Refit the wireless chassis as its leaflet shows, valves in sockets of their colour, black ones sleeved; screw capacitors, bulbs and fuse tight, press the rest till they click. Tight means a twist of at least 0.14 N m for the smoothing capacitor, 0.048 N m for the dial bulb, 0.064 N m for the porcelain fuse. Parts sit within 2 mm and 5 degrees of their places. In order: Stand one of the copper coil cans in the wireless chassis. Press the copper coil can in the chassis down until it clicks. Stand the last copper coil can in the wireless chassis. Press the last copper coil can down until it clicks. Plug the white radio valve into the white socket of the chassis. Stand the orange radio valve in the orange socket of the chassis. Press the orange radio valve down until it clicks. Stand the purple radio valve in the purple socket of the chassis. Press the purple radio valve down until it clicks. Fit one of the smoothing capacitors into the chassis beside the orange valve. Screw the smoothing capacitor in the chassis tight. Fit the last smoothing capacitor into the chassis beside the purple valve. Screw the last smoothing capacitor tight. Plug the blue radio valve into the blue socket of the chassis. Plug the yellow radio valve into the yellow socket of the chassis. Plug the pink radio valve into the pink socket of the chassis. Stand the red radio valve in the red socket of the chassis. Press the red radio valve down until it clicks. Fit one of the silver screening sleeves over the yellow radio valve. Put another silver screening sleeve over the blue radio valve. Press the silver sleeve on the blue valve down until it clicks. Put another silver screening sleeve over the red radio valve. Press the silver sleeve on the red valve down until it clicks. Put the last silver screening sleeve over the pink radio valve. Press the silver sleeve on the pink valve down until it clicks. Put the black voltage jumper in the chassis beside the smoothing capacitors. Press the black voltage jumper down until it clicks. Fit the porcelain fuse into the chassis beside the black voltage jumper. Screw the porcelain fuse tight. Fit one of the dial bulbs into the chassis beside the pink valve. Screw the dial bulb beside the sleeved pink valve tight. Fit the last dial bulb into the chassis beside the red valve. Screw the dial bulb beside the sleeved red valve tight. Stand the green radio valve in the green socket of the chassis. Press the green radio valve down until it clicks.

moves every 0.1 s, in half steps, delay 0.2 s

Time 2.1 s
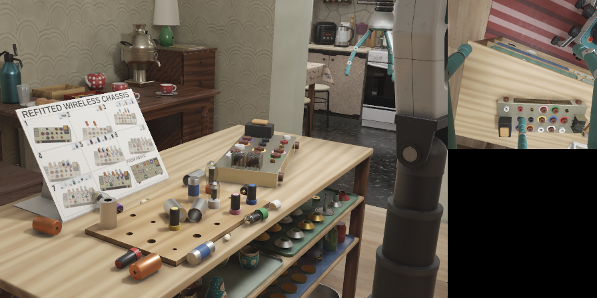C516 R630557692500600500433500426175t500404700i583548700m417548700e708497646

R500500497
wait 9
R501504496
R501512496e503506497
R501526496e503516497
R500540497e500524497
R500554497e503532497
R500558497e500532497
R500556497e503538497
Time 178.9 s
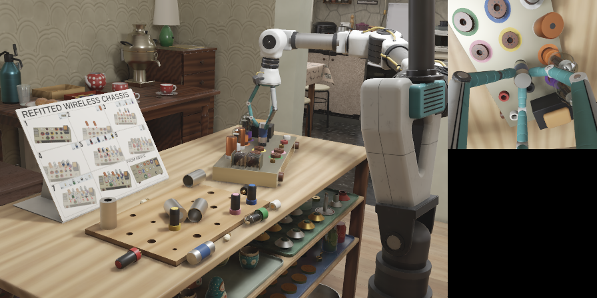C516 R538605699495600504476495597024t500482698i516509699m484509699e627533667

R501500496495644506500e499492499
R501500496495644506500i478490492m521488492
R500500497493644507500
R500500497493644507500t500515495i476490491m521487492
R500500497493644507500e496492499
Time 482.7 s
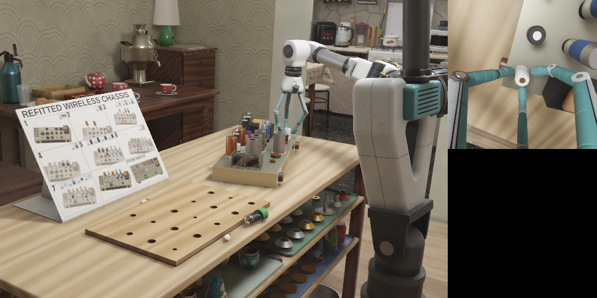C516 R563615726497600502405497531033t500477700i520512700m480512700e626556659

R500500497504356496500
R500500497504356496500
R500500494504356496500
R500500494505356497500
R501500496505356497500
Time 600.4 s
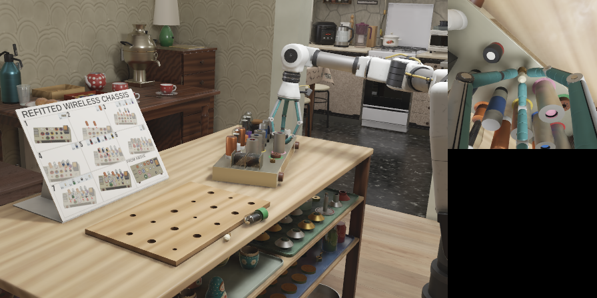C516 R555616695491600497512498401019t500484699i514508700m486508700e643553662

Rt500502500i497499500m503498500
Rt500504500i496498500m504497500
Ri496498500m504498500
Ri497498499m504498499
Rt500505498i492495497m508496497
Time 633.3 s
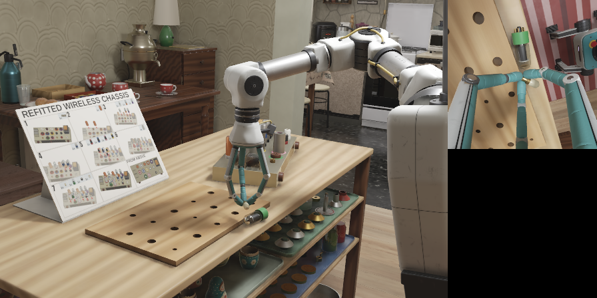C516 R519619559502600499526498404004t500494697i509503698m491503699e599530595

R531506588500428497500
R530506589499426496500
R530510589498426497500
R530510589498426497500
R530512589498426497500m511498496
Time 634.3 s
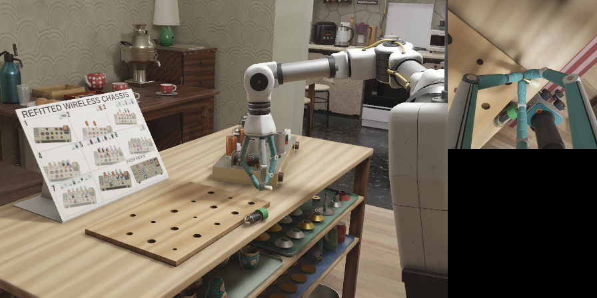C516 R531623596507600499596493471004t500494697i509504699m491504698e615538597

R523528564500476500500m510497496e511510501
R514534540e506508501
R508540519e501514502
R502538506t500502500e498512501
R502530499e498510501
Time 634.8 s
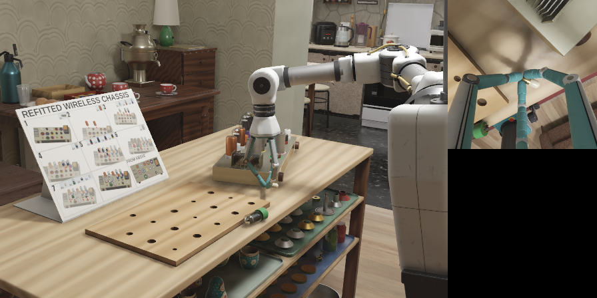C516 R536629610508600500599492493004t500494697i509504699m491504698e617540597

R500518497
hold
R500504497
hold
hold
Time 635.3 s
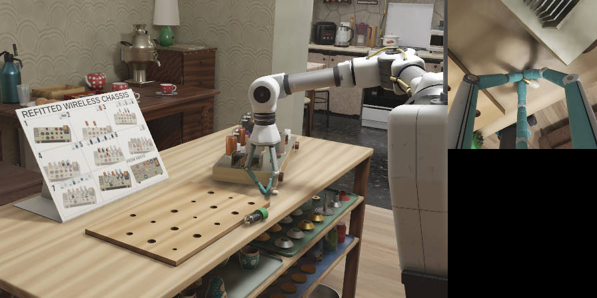C516 R536633611508600500599492494004t500494698i509504699m491504698e617541598

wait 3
R500498497
Rt500502499
Ri489498496
hold
hold
Rt500501499i495499498m505499498
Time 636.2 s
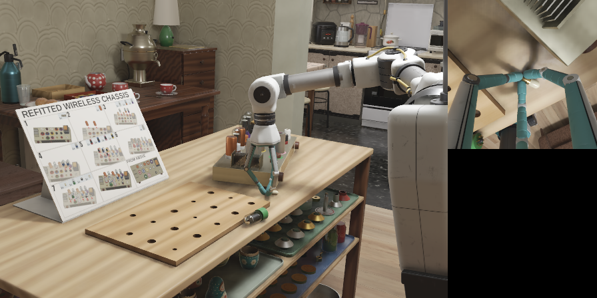C516 R536633611508600500599492494004t500494698i509504699m491504698e617541598

Rt500500501i501500500m501500500
Rt500499500m499500500
Rt500498500i501501500m499501500
Rt500497500i501501500m498501500
Rt500497500i502502500m498502500
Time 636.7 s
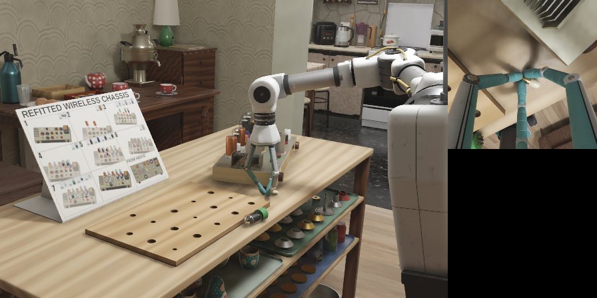C516 R536633611508600500599492494007t500493698i510504699m490505699e617541598

Rt500490501i507505500m493505500
Rt500488501i508506500m493505500
Rt500490501i506505501m494504501
Rt500494501i503502501
Rt500496501
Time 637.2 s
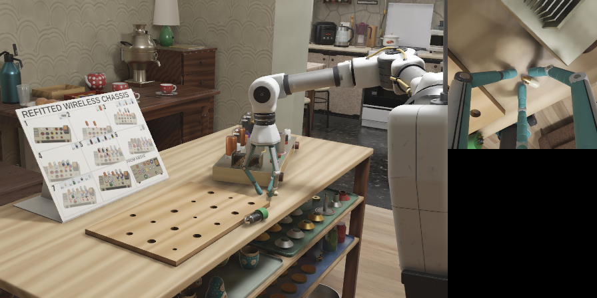C516 R536633611508600500599492494028t500481699i518510699m482510699e617541598

Rt500496501
R502490499
R502472499498498501500
R508460497500498510500t500499501
R518456496500498523500t500502500
R532464495501500540500t500503499i497498499m503498499
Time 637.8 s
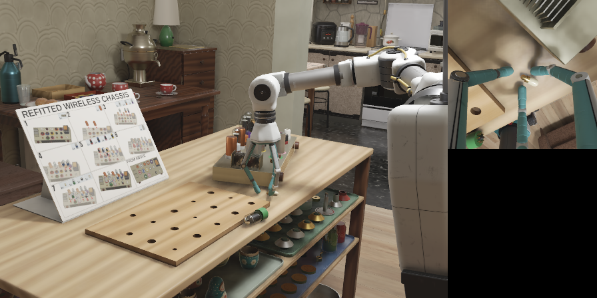C516 R536630611507600500600493494032t500476700i519511700m481511700e618541597

R546474497502500554500t500503499i499500500m501500500
R554484498504498566500t500503499i497498499m503499499
R559490497503498572500t500507499i493496498m507496498
R557494495503498572500t500501500i498499500m502499500
R555498495503498564500t500498501i502501501m498501501
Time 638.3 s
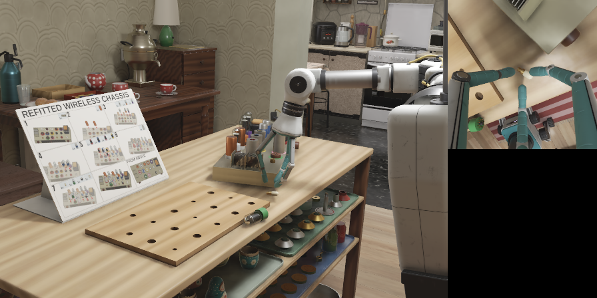C516 R542624611471596501596529495023t500481699i515509699m485509699e650549591

R545502495502498554500
R537508496502500542500e591544428
R525510496501500527500i501501500e557536450
R513506497e535522470
R505504496501500507500
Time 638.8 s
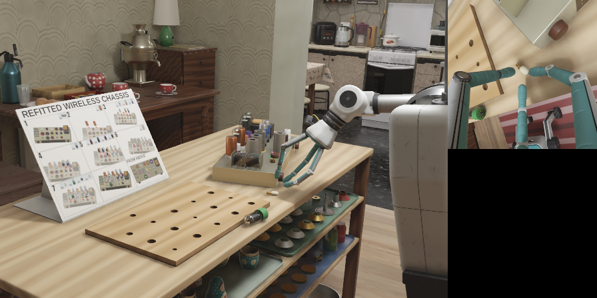C516 R549624610439579502579561497027t500480700i517510699m483510699e676560575

hold
hold
hold
R488512497
R476526499
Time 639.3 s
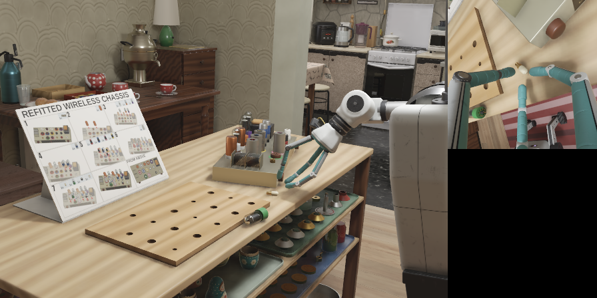C516 R549624610437577503577564497027t500480700i517510699m483510699e677561573

R466538499
R463540499
R469536499
R476530499
R485520497
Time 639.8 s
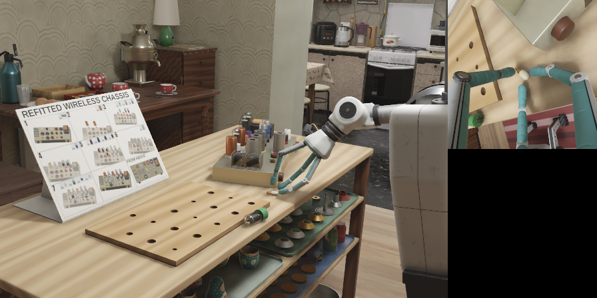C516 R544630611437577502577563497027t500480700i517510699m483510699e672558578

Rt500503500i498499500m502499500
R498508497t500504499i496498499m504498499
R500512497t500509497i490495497m510495497
R500510497t500501500i500501501m500502501
Rt500498501i503504502m497504502
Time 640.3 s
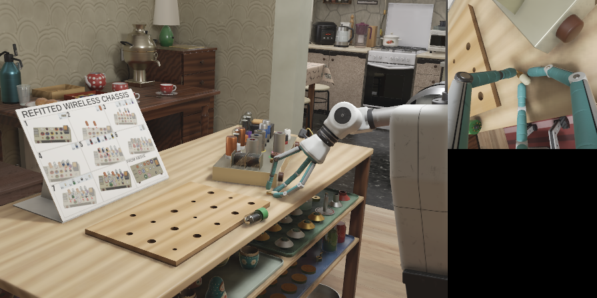C516 R542633611437577503577564497016t500485698i513506698m488506698e670558580

Rt500496502i504506503m495506503
Rt500504501i503504502m497504502
Rt500505500
Rt500506499
Rt500502499i500502501m500502501
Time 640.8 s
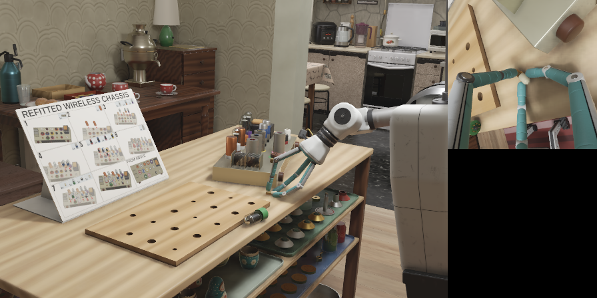C516 R541633611436577503577564497014t500486700i513506698m488505698e670558580

Rt500506498i494498499m506498499
Rt500510496i488495496m512495496
Rt500512496i485494495m515494495
hold
Rt500509497m514495495
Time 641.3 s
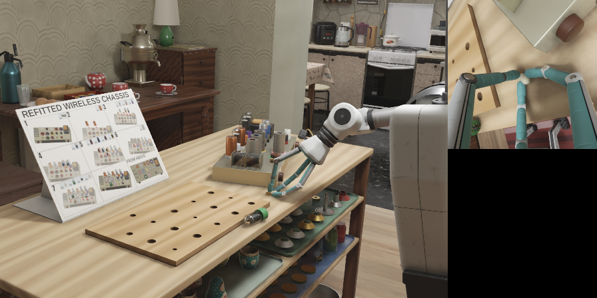C516 R541633611436577503577564497009t500490698i511504698m489504698e670558580

hold
R503502498
R503498498
R503492498i485496495
R505484496
R505476496t500507498m515495494
R509466495
R515462496
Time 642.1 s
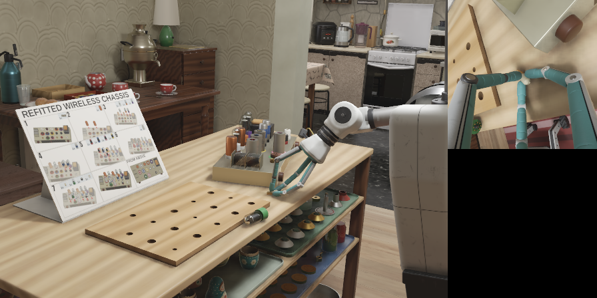C516 R542631611437577503577564497008t500492697i511505698m489505698e670558579

R519458495t500505499i484494494m516495494
R518466496
R510478497
R506490498i484495494m517496494
hold
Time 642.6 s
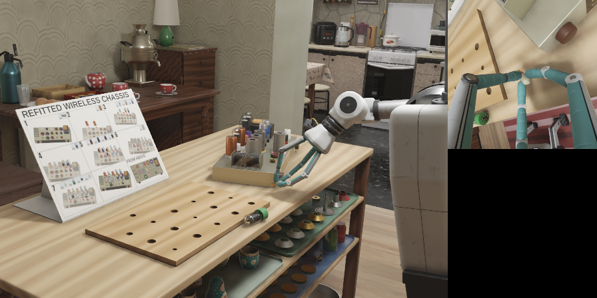C516 R545624610437577503577564497008t500492698i511505698m490505698e674559576

hold
R500500497t500504499i484496494m516496494
R499498498
R498486504506496498500
R497470512515492493500i483496494m517496494
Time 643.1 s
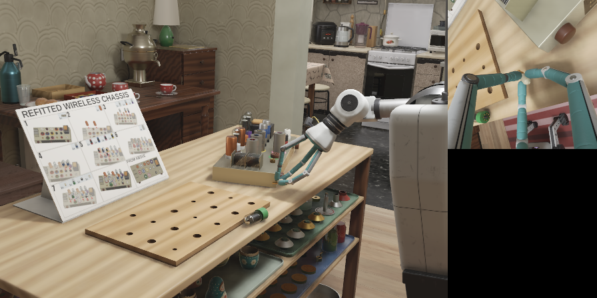C516 R545623610437577503577563497008t500492698i511505698m490505698e674559576

R496462521527486486500
R496462527539480479500
R494468531549472471500t500503499i484497494
R492474532552468466500m517497494
R492478535554464462500i483497494
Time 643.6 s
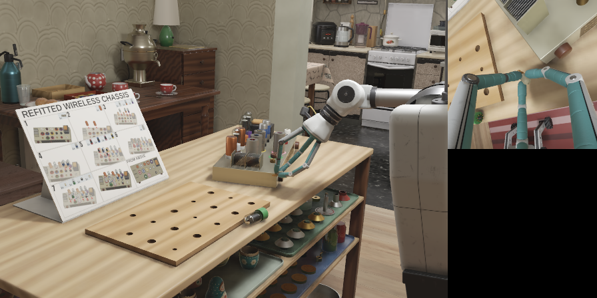C516 R545617615444582511582554517008t500492698i511506698m490506698e670556579

R490480536553464458500
R490480536552462456500
R489482537549462453500
R490486539547462450500
R490488539544462447500
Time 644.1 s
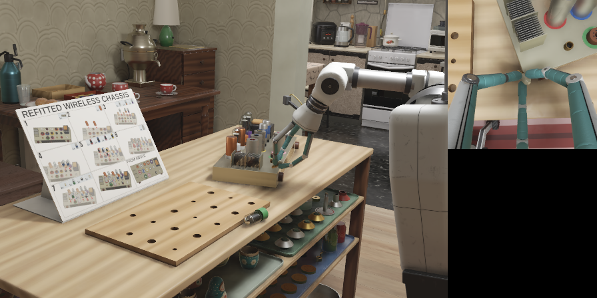C516 R544614624462588530583518552008t500492698i511506698m490506698e659551586

R490490539540462445500e421466535
R490490539539462443500e420464531
R488492540535464441500e414464527
R490494539531464439500e413462526
R490496539527464438500
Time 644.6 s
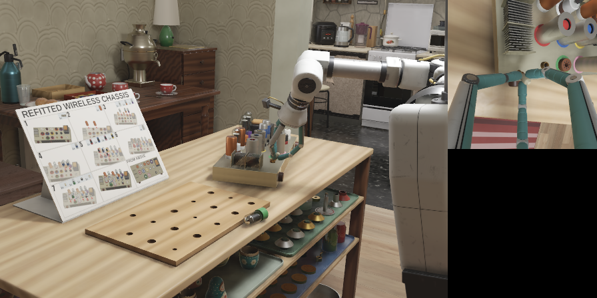C516 R544612634485586548564471572008t500492698i511506698m490506698e643545593

R491496540524466437500
R491496540521470443500
R492498542516476449500m517497493
R493506539513482462500
R496510537507488474500
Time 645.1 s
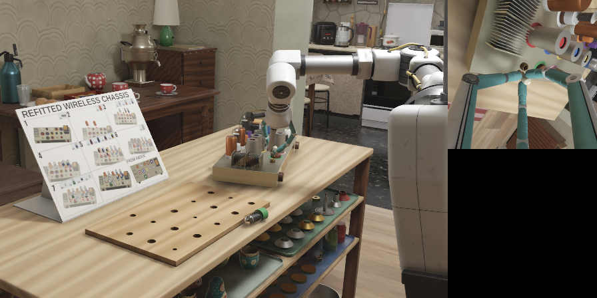C516 R543611644507579561528440575008t500492698i511506698m490506698e626538596

R499512524
R499506511502496493500
hold
hold
R500500497
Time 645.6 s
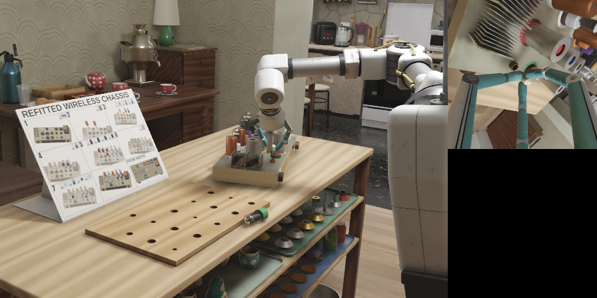C516 R543612649513576564516435574008t500493698i511506698m490506698e620538597

hold
R502504499
R502510499
R502516499500500503500
R502520499
R502520499
R500518497
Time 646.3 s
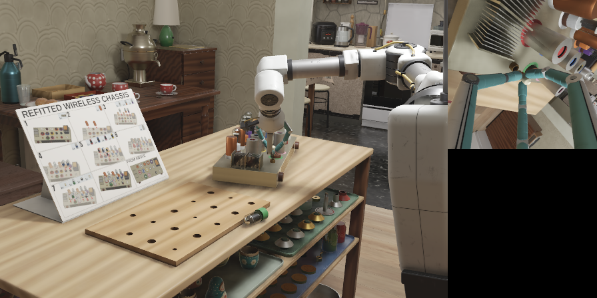C516 R543614649513576564516435574008t500493698i511506698m490506698e620538597

R500514497
hold
R500504497i482496493
hold
Ri483496493
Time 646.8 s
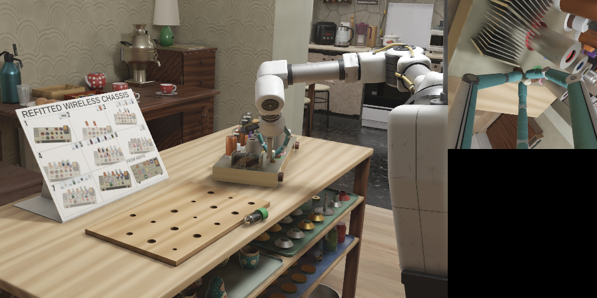C516 R543617649512576564516435574008t500493698i510507698m489507698e620539597

hold
Rt500501500i487497496m513497496
Ri496499499m504499499
Rt500499500i501500500m499500500
Rt500498500i501501500m499501500
Rt500497500i501501500m499501500
Rt500497500i502501500m499501500
Rt500493500i504503500m495503500
Rt500492501i505502501
Rt500493501i503501501
Rt500496501m499500501
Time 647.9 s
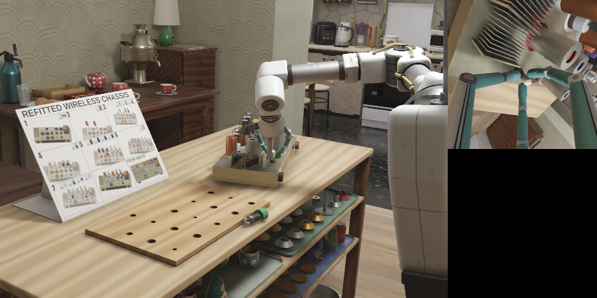C516 R543617649512576564516435574020t500487698i515509699m484509699e620539597

hold
R500498500491502502500t500498500
R501494504481504505500t500499500
R503492510465508510500
R506490513451510516500t500502500i499499500m502499500
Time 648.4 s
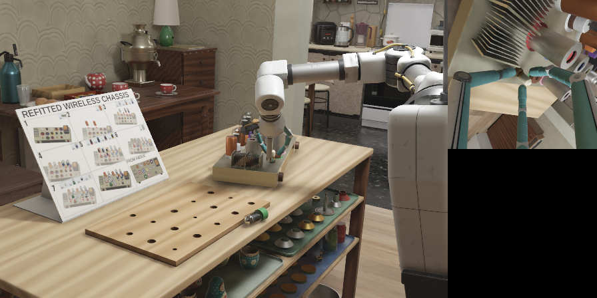C516 R543617649512579561517438577027t500480699i517510699m482510700e620539597

R507488518440512517500t500503499i495497498m506497498
R503488520434512520500t500501500i498499500m502499500
R502488519435512518500t500502500i497498499m503498499
R501492517442510518500t500506499i493496498m507496498
R503494513454508513500t500501500i499499500m501499500
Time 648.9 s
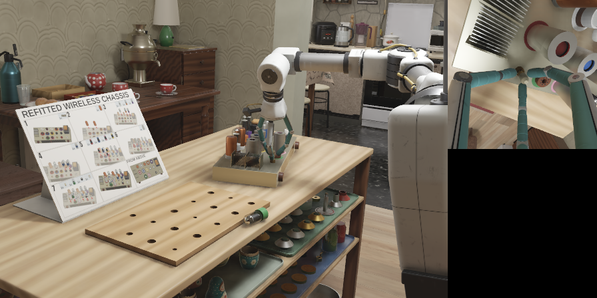C516 R543616651507597524529475592021t500482699i514508699m486508699e621541597

R502496509465508510500t500498501i503502502m497502502
R501496504479504506500m495503502
Rt500501501i499500501m501500501
Rt500505500i495497500m505497500
R502500496t500506500
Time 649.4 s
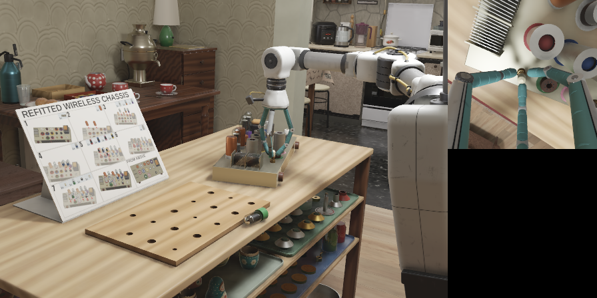C516 R543615652500600500534499594021t500483700i514508700m485509700e616543598

Rt500504499i496498499m504497499
Rt500507497i492495496m509495496
Rt500505498i493496497
R500502497500508500500t500506498i493496497m509495496
R500502497500544500500t500507498i492496497m510494496
R500502497500584500500e493494498
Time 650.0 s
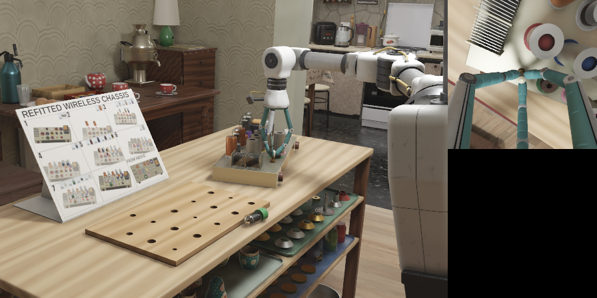C516 R543615652500600500535500594009t500488699i509505699m490506699e616543598

R500502497500616500500i491496497m509493496
R500500497500630500500t500508497i490495496m510492495
R500500497500636500500t500509497i489494496m512491495
R500500497501630502500t500510496i487493495m513490494
R499500496503596500500m514489494
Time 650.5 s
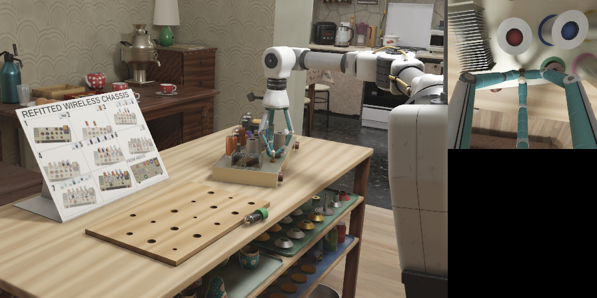C516 R543616652500600500588500547009t500489699i508505699m490507699e615542598

hold
R499500496500522500500t500510497
hold
hold
hold
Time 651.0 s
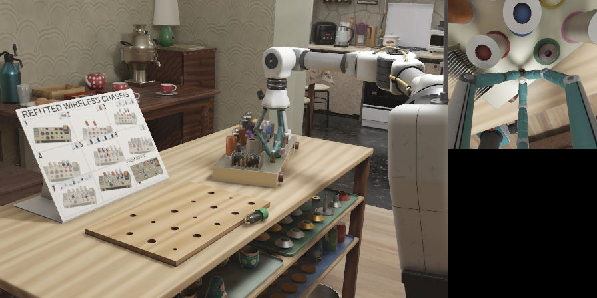C516 R543616652500600500600500506008t500489698i508505699m490507699e615542598

R502500493507542509500
R505500491511588517500
R507500492509624518500t500509497i486492494m513488494e555498495
R505500493502638516500
R501500494494640512500t500509497i487495495m512489495
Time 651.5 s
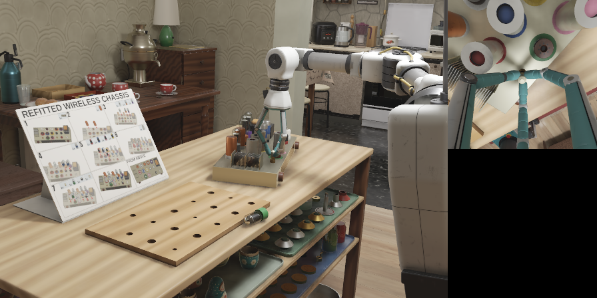C516 R544616652495600505595506471008t500489699i508504699m491506699e622543597

R499500496492642512500t500510496i486494494m513488494
R499500496490642510500
R498500497490644510500
R498500497490644510500e493496501
R499500498490644510500
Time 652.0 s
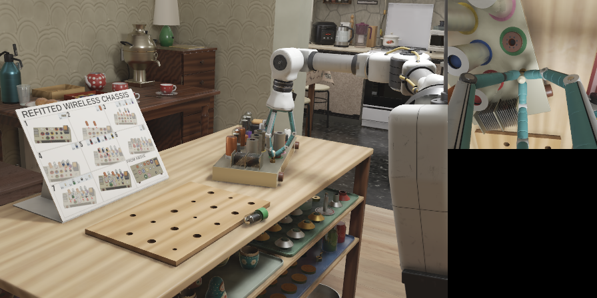C516 R544616651493600507528508404008t500489699i508505698m490506699e624543597

R499498498490642510500
R499500498492642509500
R499500498492642509500
R499500498492644509500e494496499
R500500500490644510500
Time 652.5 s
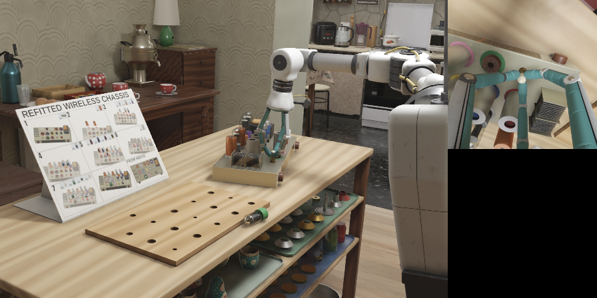C516 R543616651493600507434501425008t500489698i508505698m491506699e624542597

R500498500490644510500
R500500500490642510500
R502500499492636509500
R502500499495598507500
R502500499498556504500
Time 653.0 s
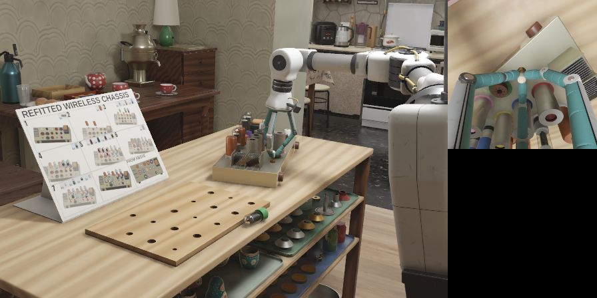C516 R543616651493600506401493513008t500489698i508504698m490506699e623542597

hold
Ri486495495
R502498499500502500500
hold
hold
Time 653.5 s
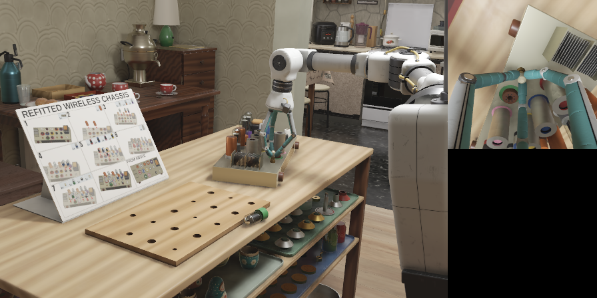C516 R543616651493600507408491537008t500489698i508505698m490506699e624542597

Rt500505499i493497498m507494497
Rt500501500i499500500m500500501
Rt500499500i501500500m499500500
R502500499t500498500i501501500m499501500
Ri501501499m498501499
hold
Rm499500500
hold
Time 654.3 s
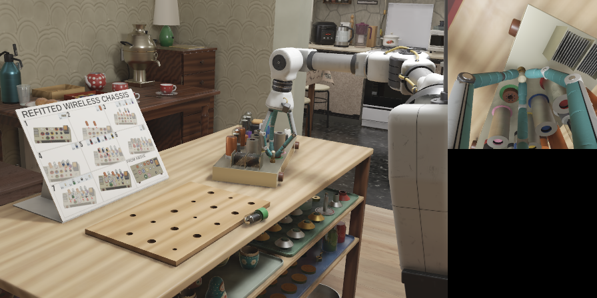C516 R543616651493600507408491538014t500486699i511506699m488507699e623542597

R502500496502476499500e497496500
R500500497505434496500
R500500497508394494500
R500500497508370491500t500501499
R502500496510360490500e491498502
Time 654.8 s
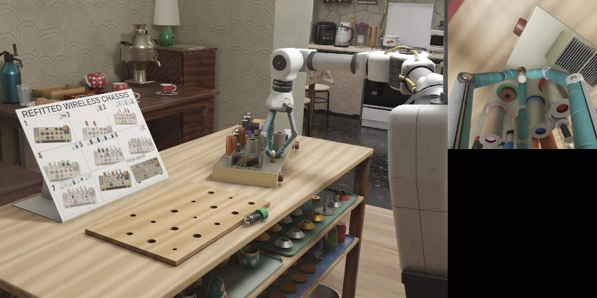C516 R543616652493600507401492511014t500486699i511506698m488507699e624542597

R500500497510358490500t500501500
R500498497511356491500
R500500497511356491500
R500500497510356490500
R500500497510356490500i499499500
